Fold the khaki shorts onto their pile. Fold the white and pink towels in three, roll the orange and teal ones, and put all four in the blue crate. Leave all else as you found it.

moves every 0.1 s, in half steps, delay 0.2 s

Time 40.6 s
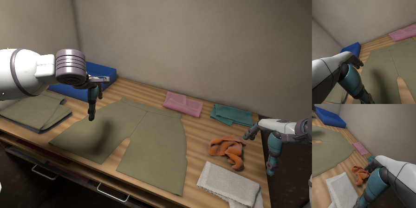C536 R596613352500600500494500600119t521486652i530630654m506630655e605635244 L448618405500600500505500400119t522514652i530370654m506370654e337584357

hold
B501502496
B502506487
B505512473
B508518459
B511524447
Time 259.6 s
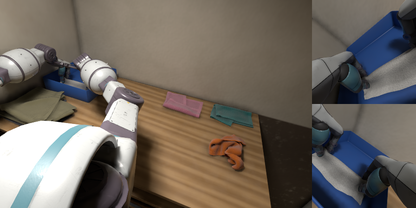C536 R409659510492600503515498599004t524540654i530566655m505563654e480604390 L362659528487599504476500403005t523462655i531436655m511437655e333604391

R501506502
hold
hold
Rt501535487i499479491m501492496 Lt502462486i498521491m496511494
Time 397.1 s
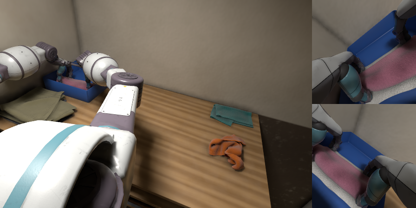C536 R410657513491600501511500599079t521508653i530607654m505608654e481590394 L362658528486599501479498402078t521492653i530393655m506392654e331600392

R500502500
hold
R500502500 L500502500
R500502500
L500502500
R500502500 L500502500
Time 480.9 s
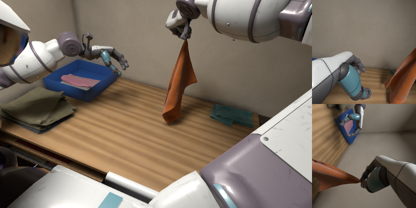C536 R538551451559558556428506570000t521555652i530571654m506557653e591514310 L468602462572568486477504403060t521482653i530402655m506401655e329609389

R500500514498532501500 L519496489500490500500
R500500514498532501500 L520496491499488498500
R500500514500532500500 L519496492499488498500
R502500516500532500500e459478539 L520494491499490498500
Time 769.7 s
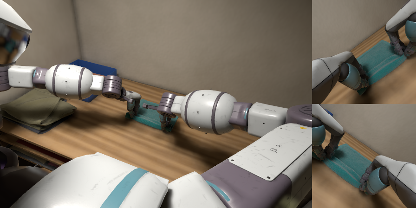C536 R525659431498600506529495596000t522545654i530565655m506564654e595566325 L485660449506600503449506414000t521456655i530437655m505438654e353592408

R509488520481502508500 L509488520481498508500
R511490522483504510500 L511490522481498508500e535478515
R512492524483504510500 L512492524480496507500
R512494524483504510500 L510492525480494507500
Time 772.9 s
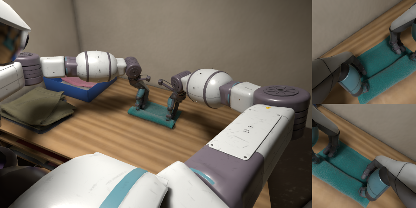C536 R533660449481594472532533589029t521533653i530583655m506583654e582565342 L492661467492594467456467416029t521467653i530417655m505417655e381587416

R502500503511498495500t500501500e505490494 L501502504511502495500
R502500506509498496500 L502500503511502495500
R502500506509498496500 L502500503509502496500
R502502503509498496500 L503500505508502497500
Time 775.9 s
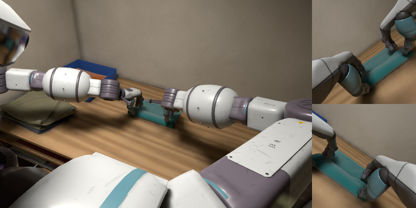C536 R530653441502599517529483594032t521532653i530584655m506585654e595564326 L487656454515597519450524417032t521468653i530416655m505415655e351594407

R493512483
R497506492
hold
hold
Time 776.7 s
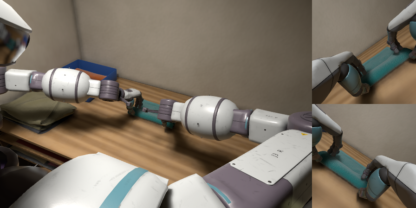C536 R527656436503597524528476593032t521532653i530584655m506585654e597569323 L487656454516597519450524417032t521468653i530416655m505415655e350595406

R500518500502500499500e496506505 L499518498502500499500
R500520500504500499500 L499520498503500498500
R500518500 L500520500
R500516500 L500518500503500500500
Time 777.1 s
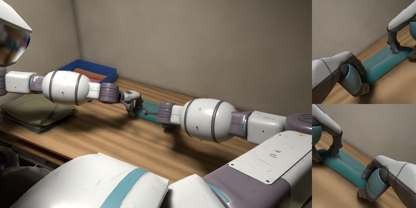C536 R527658436504597525528475593032t521532653i530584655m506585654e596570323 L487659454516597520451525417032t521468653i530416655m505415655e350596406

R498510501502500499500 L500512500503500500500
R500508500
Rm500499500
Lm501501500
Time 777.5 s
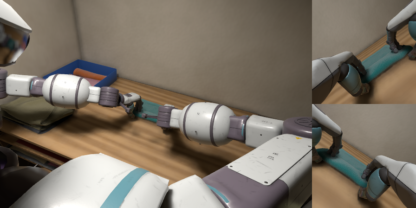C536 R527661436505596527528473592033t521532653i530584655m506585654e596573323 L487663454517596522451527417032t521468653i530416655m505415654e350599405

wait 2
R500504500 L500504500
R500506500 L500506500
Rm500499501
Li500501500
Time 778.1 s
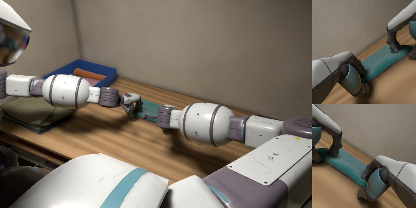C536 R527662436505596527528472592032t521532653i530584655m506585654e596574323 L487663454517596522451527417032t521468653i530416655m506416654e350599405

Lm499500500
hold
Ri500498500m500496499 Lt500498500i500503500m500502500
R501502502t500504500i500495500m500493499 L501502502t500495500i500506500m500505500
R502502503 L502500503t500495500
R502500506i500495500m500494500 L502500506t500495500i500507500m500505500
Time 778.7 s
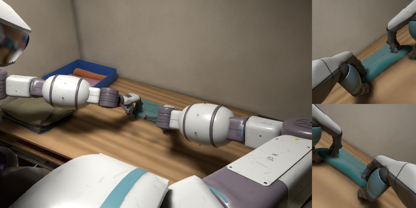C536 R527662436505596528528472592032t521532653i530584655m506584655e596574323 L487663454517596522451528417031t521468653i530416655m506416654e350599405

R502500506t500503501i500494500m500494500 L503500508t500496500i500507500m500506500
R503500508498500501500m500494500 L503500508t500496500i500507500
R505500507t500503501i500494500m500494500 L502500506498500501500t500496500i500508499m500506500
R503500505497500502500t500506500i500494500m500494500 L502498506496500501500t500495500i500508499m500506500
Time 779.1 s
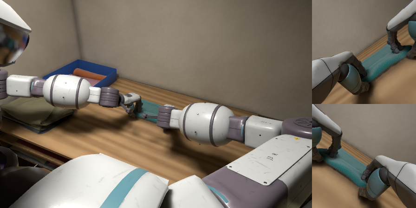C536 R528662437505596527528472592022t521536653i530578655m506578655e596574324 L487663455517596522451528417020t522462653i530422655m506421655e351599405

R502498506496500501500t500507500i500494500m500494500 L503498508t500495500i500508499m500506500
R503498508496500501500t500507499i500493499m500493499 L504498509497500502500t500494499i500508499m500506499
R503500508494500502500t500507499i500493499m500493499e496486508 L503500508495500503500t500498499i500505499m500507499
R505498507494500502500t500507499i500493499m500493499e497484507 L502498506495500503500i499502499
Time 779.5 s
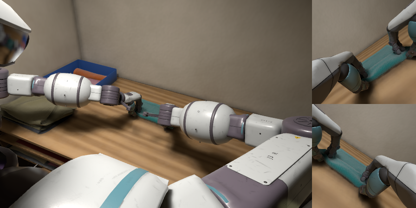C536 R528661438504596526528474592012t521540654i530572655m506572655e596573324 L488662456517596520451526417012t522460654i530428656m506427655e351598406

R503498505494500502500t500504499m500493499e498486504 L503498505495500503500m500506500e507484507
Rt499501499i500493499m500493499e500494503 Lm500506500
Rt499503499i500496499m500498499 Li500502499m500506499
Rt500509498i500495498m500497498 L499506498t500495499i500504499m500502499
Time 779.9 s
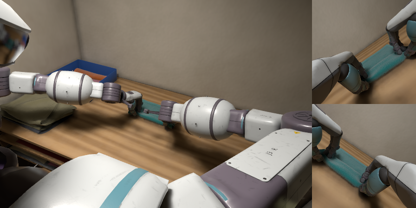C536 R529661439503597522528478593004t522543654i530568655m506567656e595570326 L488662457514597517450522416010t521462654i530430655m506432655e353597407

Rt501514496i499493497m501496497 Lt500490498i500507498m501502498
Rt501516495i499491496 Lt501486496i500509497m501503498
Lt501485496i500510497m501504498
hold
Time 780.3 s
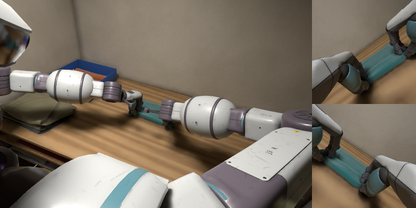C536 R529660439503598522528478593002t522543654i530566655m505565655e595570326 L488661457514598517450522416008t522461654i530430655m505435655e353596407

hold
R501500502498500501500t500513496i500491497 L501500502498500501500
R501498502496500501500 L502498503495500503500t501488497m500505498
R503494505490500503500 L503494508492500506500i499507497
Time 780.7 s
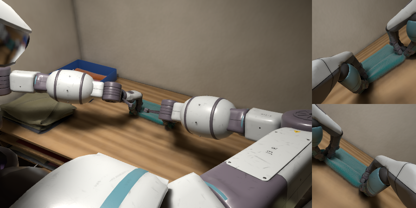C536 R529660439503598522528478593000t522545653i530566655m506565655e595570326 L488661457514598517450522416002t522457653i530434654m506435655e353596407

R504492509486500505500 L504490509487500506500
R505488514485500506500 L505486511486500508500m500505498
R505488514482500506500 L506486513483500510500t501488496
R508488514480500507500 L506486515483500510500
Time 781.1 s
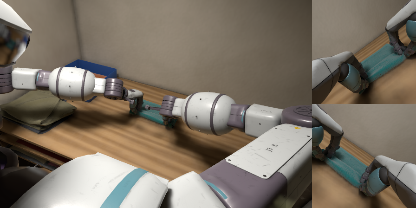C536 R529659440501599516528485595000t522545653i530566655m506565655e594567327 L489660458511599512449516415001t522456653i530434654m506436654e356593409

R509486516480502507500e485466520 L507488517483500510500e530470515
R508488519481502508500e482470523 L508488519481498508500
R508486521483502507500 L509488520481498508500
R509492520481502508500m500496498 L508490521481496508500
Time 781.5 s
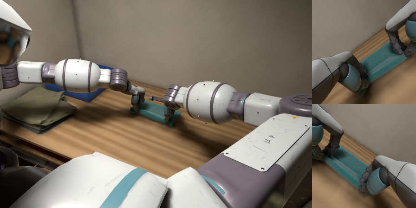C536 R530657442497600502529499596000t522545653i530566655m506565655e592561331 L489658460504600499449502414000t522456653i529434654m506437654e361588412

R509494520481504508500 L509494520481496508500
R511494522483504510500 L511494522481496508500
R511496522484504509500 L511496522481498508500
R511502522483504507500 L509502520483498507500
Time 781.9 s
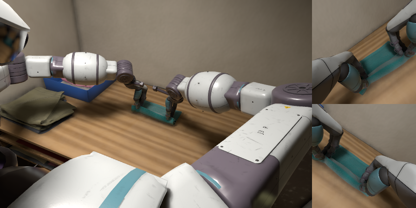C536 R531655446491599490530512595000t522545653i530566655m506564654e588558335 L491656463499599487451489414000t522456653i529434654m506437654e369585414

R511502522481504508500 L511502522483496507500
R509504523483502510500 L509506523483496507500
R512506524484504509500e476512529 L511506522482496506500
R512506524484504509500e473512531 L511508522482496506500
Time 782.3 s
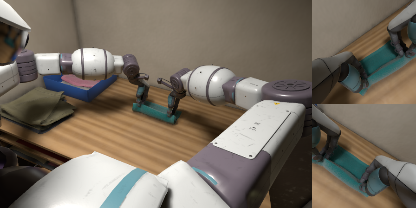C536 R533654450484596477532528591000t522545653i530565655m506564654e584560340 L493655468494596473454473415000t522456653i529435654m506437654e377584416

R509508520484504509500 L508508521481496508500
R508510519484504509500 L508508521483496507500
R510516517483504507500 L508514519483496507500
R509516516486504508500 L507518517486496508500
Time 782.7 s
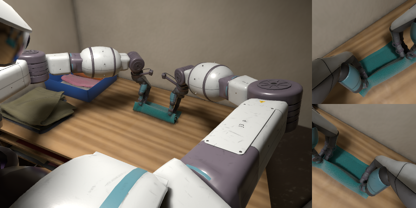C536 R535655454477591466532541586000t522545653i530565655m506564654e579563346 L495657472490591459458459419000t522456653i529435654m506438654e388585417

R508516514487504506500 L505516514487496506500
R506514508491502504500 L504512509491496504500
R502508506494502502500 L502508503494498502500
hold
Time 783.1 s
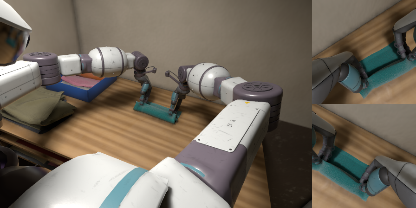C536 R537659457470585456532552579000t522545653i530565655m506564654e572568352 L496659475487585449463448423000t522456653i529435654m506438654e399586417

R500502500500500500500 L498502501
hold
hold
hold
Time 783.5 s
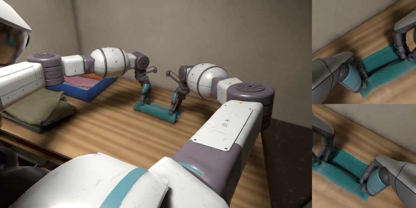C536 R537659458469583454532554578000t522545653i530565655m506564654e570570353 L496660476487583446464446424000t522456653i529435654m506438654e401587417

R500500500 L500500500
Lt501488497
R498498497502500499500t500508497i499498498m500502499 L498500497502500499500t500493498i500502499m500498500
R498498494503498498500t500497499i500509499m500511500 L499500496504502499500t500503500i500491501m500488501e487492502
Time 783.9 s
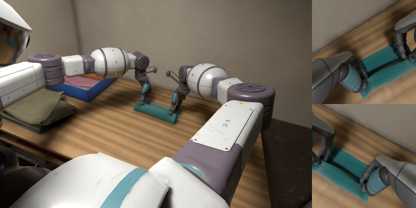C536 R537659458469583454532554578000t522545653i530565655m506564654e570570353 L496660476487583446464446424000t522456653i529435654m506438654e401587417

R498498497506498498500t500489500i500518501m500518501 L499500498506502498500t500510500i500484501m500482501
R498500501508498497500t500486501i500517501m500517501 L501498502508502497500t500512500i500483500m500481500
R502502503509498496500 L501502504509502496500t500510500m500488500
R502502506511498495500t500495500i500503499 L503502505511502495500t500504500i500495500m500495500
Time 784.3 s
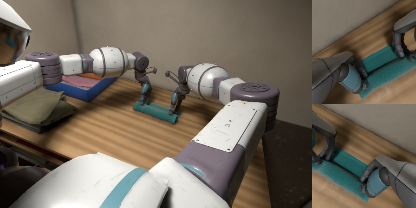C536 R537659457471585457532551580017t522540653i530577655m506576654e572569352 L496660475488585449462449423016t522461653i530424655m506424654e399586417

R502500506514496492500t500499500m500501500e512482489 L502500503515502494500i500499500
R501500504517496490500 L502500503520504493500
R502498503519496489500 L501498504520506493500
R501500502517496490500 L502500503517504493500
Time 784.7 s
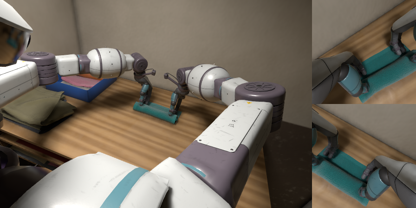C536 R537660459476590464532542585031t522532653i530583654m506584655e574567350 L497661477490590458459458419031t522467653i530416655m506416654e395586417

R502500503514496492500 L502500503515502494500
R503500508513498494500 L503502505514502495500
R502500506511498495500 L502500506511504495500
R501502504509498496500 L503502505509502496500
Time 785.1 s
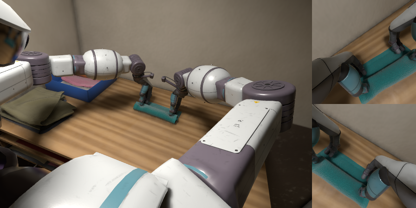C536 R538659460483595474532530590031t522532653i530583654m506584655e577564347 L498660478493595470455470416030t522467653i530416654m506416654e389586417

R501500504508498497500 L502500503508502497500
L501502502506502498500t499500500
R503502500503500498500
R502502499502500499500t499501500
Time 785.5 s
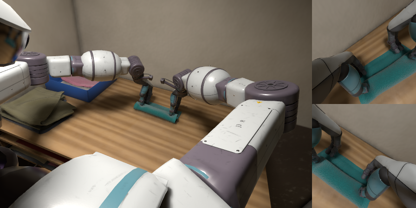C536 R538659461486597480531524592031t522532653i530583654m506584655e579563346 L498661479494597476453476415030t522467653i530416654m506416654e387586417

R500502500
hold
hold
R500500500t500501499 L500500500
Rt500500499i500501500m500501500 L500498500502500499500t500500501i500499500m500499500
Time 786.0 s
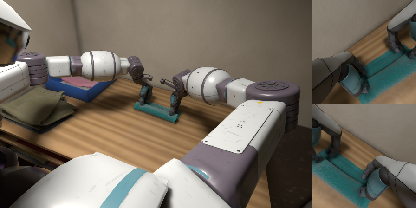C536 R539660462487597481531522592031t521532654i530583654m506584655e579563346 L498661479495597477453478415031t521468653i530416654m506416654e386587417

L500492500505500497500
Rt500499500 L499482498509502496500e481488501
L499472496515504494500e471484501
R500496500502500499500 L499470496521504492500t500500499e464488498
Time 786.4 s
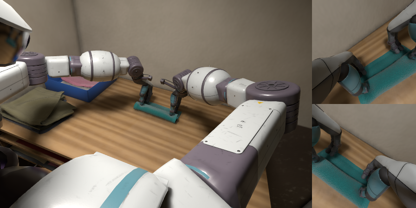C536 R539660462486597481531522592032t521532653i530584654m506584655e579563346 L498660479496598480453480414032t521468654i530416654m506416654e385587417

R499492498503498498500 L497478495523504491500e460496496
R499484498509498496500 L493484490522502489500
R498476497516496491500e514472482 L489490478521502488500t500501500
R497472495520496491500 L487494468521502488500
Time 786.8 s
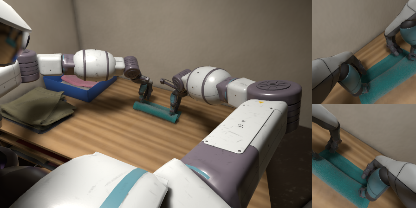C536 R539658462488598483531520593032t521532653i530584654m506585655e579563345 L498654479501600495449496414032t521468653i530415654m506415654e378584416

R497474492522496489500 L483494463519500489500
R494488485520498491500 L482502464517500490500
R490492475523498491500 L486504466516500491500
R487494468521500492500 L486508470513500491500
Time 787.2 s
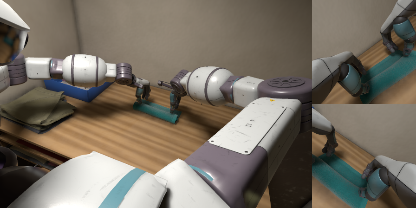C536 R538654461494600495530506595032t521532653i530584654m506585655e583558341 L496653474509599508449511415032t521468653i530415654m506415654e367586414

R485498462520500493500 L486512470511500492500
R483500463520500493500e524514468 L489514474510500493500e474518487
R485504464518500494500 L492510481507500495500
R484508467515500494500 L494506492
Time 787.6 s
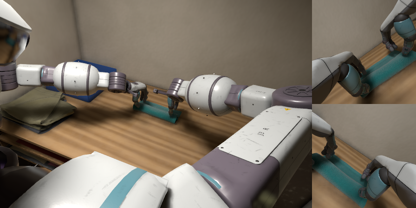C536 R536652456500599511529489595032t521532653i530584654m506585655e589559334 L493654468515597518450523416032t521468653i530415654m506415654e359592410

R488514469514500495500 L498506497502500499500
R489514474512500496500
R492512481
R495506489503500500500
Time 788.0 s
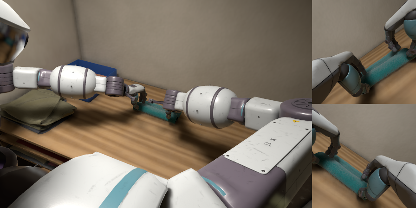C536 R533653449504597524528476593032t521532653i530584654m506585655e593564329 L492655465517596522451528417032t521468653i530415654m506415654e356593409

hold
hold
hold
R500506500 L500504500
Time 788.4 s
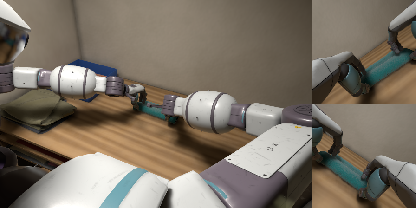C536 R532654446504596527528473592032t521532653i530584654m506585655e594567327 L492655465518596522451528417032t521468653i530415654m506415654e356593409

R502512499e498500504 L500510500
R500518497502500499500 L500518500
R499518498 L499522498
R499522498 L499522498
R500520500 L502520499
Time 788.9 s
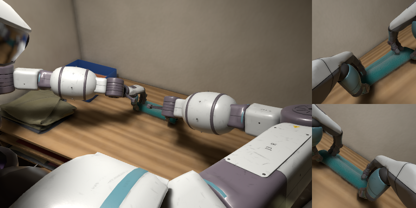C536 R532656446504596528528472592032t521532653i530584654m506585655e594568327 L492657465517596522451528417032t521468653i530415654m506415654e356595408

R499518498 L502518499
R499514498 L500516500
R500508500i500500501 L498508501503500500500
hold
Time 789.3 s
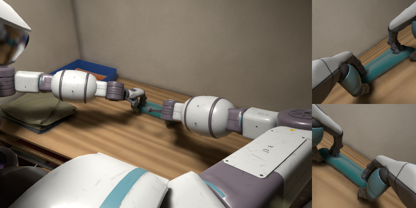C536 R532660446505596528528472592032t521532653i530584654m506585655e594571327 L492661465517596522451528417032t521468653i530415654m506416654e357597408

L500502500500500500500
hold
Rm500499500
R500508500 L500506503i500501500
R500510500 L500508503
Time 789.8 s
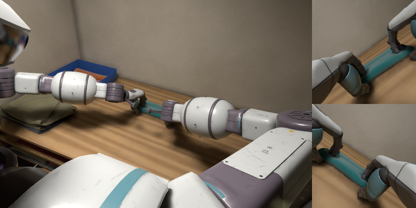C536 R532661446505596528528472592032t521532653i530584655m506585654e594571327 L492662465517596523451528418032t521468653i530416654m506416654e357598408

Ri499501500
L501504502i501500501
Lm500500501
hold
hold
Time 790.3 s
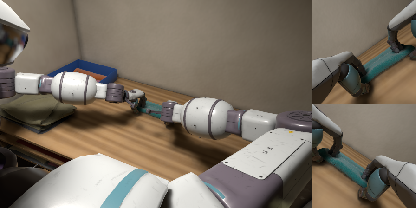C536 R532661446505596528528471592032t521532653i529584655m506584654e594572327 L492663465518596523451529418032t521468653i530416655m506416654e357598407

R501506502t500501500i501497500m500498500 L502502503t500498500i500504500m500502500e502492503
R503506505t500504500i501494500m500495500 L502502506t500495500i499507500m500505500
R503504505 L503502508i499507499m500505500
R503504505t500504500i500494500m500495500 L502502506t500495500i500508499m500505500
R503504505t500503500i500494500m500495500 L502500506498500501500t500496500i500508499m500505500
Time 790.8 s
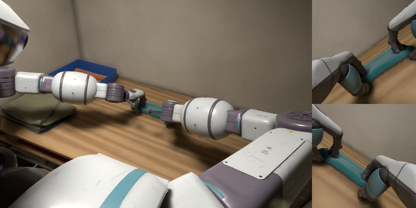C536 R532661447505596528528471592027t521534653i530580655m506581654e593572328 L492663465518596523451529418025t521466653i530420655m506419655e357598408

R505504507497500500500t500503500i500494500m500495500e496490508 L502500506t500495500i500506500m500505500
R505502507496500501500t500503500i500494500m500495500 L503500508497500502500t500495500i500506500m500505500
R505500507t500504500i500494500m500495500 L503500508t500494500i500507500m500505500
R505500507494500502500t500504500i500494500m500495500 L503500508495500503500t500494500i500507500m500506500
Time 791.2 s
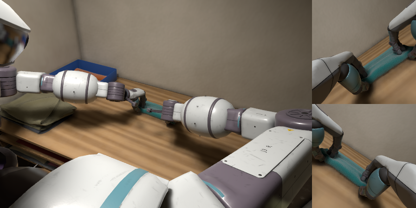C536 R532661448505596528528472592017t521537653i530574655m506576654e593571328 L493662467517596522451528418016t521462654i530426655m506424655e358597408

R506500508494500502500t500504500i500493499m500495500 L503500508495500503500t500493499i500508499m500506499
R505500507494500502500t500504500i500493499m500495500 L501498509495500503500t500497499i500505499m500506499
R502502503494500502500t500505500i500493499m500495500 L501500504494500502500i500503498m500507499
R502500503t500506500m500495500 L501500504i499502499
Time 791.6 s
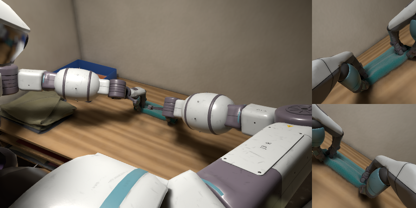C536 R533660449504597525528475593008t522541653i530567655m506571655e592569329 L493662468516597520450525417010t521461655i530432656m506429655e359596409

R501502502t500507500i499494499m500494500 L500502503498500501500m500507499
Rt500502499i499498499m500494499 Lt500492498i499504499m500502498
Rm500493499 L500502500t501487497i500508498m500503498
Rt500510497i500494498m500497498 Lt501482495i500510496m500504497
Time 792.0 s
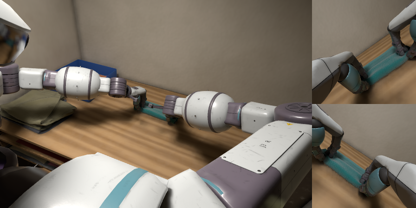C536 R533660449503597523528477593004t522542655i530565656m506567656e592568330 L493661468515597518450523416010t521463654i530432655m506432656e360595410

Rt500515497i500490497m500497498 Li500510496m500506497
Rt501519495i499488496m500497497
Lt501484496
hold
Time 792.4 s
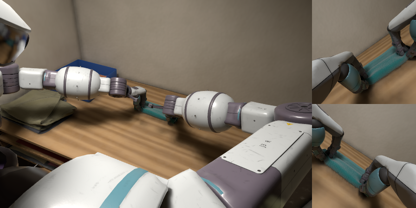C536 R533660449503597523528477593001t522543654i530565655m506564655e592568330 L493661468515597517450523416007t521460654i530433655m505431655e360594410

hold
R502500503496500501500 L500500503497500502500
R503498505494500502500 L502496506495500503500
R506492508490500503500 L504490509492500506500
R507490510485500503500 L505488511487500509500
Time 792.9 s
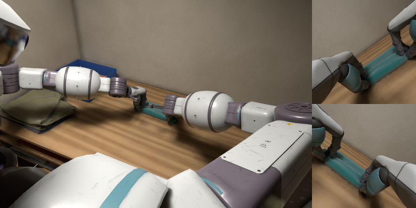C536 R533660449503597522528478593001t521543654i529565655m505564654e592567330 L493661468515597517450522416007t521459654i530433655m505431655e360594410

R508484514482500506500 L505482514484500509500e526464516
R507484517480502507500e482460523 L506484515483500510500
R508486519480502507500e479464525 L507484517483500510500i499510497
R508482521482500506500e480470524 L509484520483498510500
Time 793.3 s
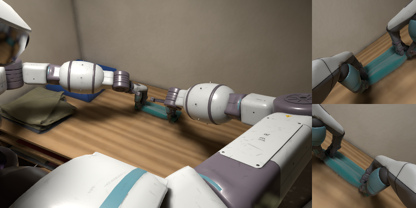C536 R534658451501599514528486595000t521544654i529565655m505564654e590562333 L494659469510599510449514415006t522459654i530433655m505432655e364589412

R511488522481500508500i500489496e480480524 L509488520480498509500
R512490524481502508500 L511490522480498509500i499510496
R513486525481504508500 L511486526481498508500t501484495
R510492525481504508500 L512492524483496507500m501505498
